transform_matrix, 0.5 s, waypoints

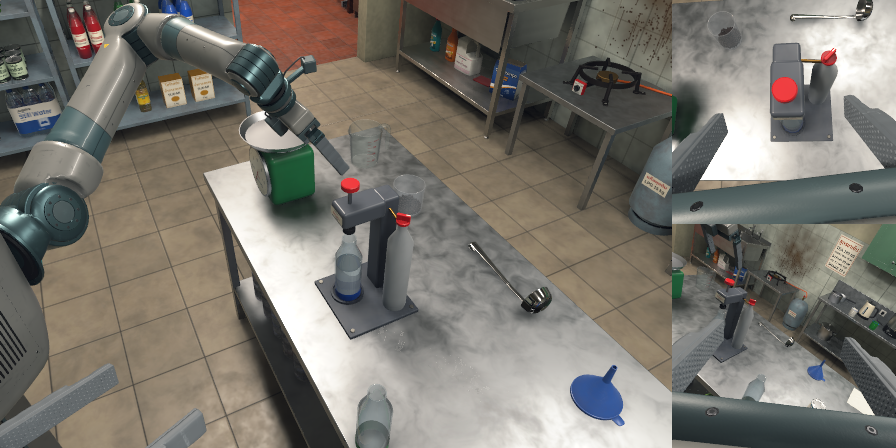R 485 -41 643, 29 93 -21, 94 -24 26, 128. L 433 635 500, 34 43 -84, 79 -62 0, 128. Camera 746 -238 1112, -23 71 -66, 95 31 0
right matrix: -0.191 0.936 0.294 0.485 0.278 -0.236 0.931 -0.041 0.942 0.260 -0.215 0.643; gripper: 0.128
left matrix: 0.519 0.785 0.338 0.433 0.658 -0.619 0.428 0.635 0.545 0.000 -0.838 0.500; gripper: 0.128

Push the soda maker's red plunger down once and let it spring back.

done
